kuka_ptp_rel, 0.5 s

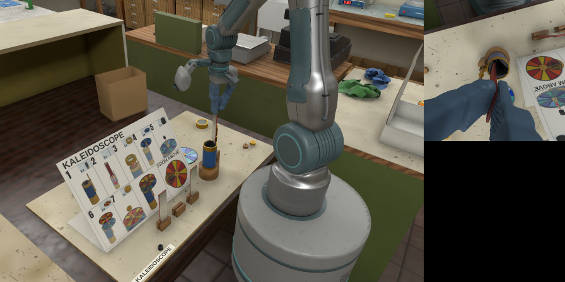R joints 16 11 126 1 43 7, 419 -105 305, 0 1 -100, 39 92 1, 1. Torso joints 265. Camera -224 640 849, 54 -62 -57, -73 -68 5

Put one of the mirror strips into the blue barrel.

PTP_REL {A1 -0.05, A2 1.27, A3 0.56, A4 0.03, A5 -1.83, A6 0.00}
GRIP(0.0)
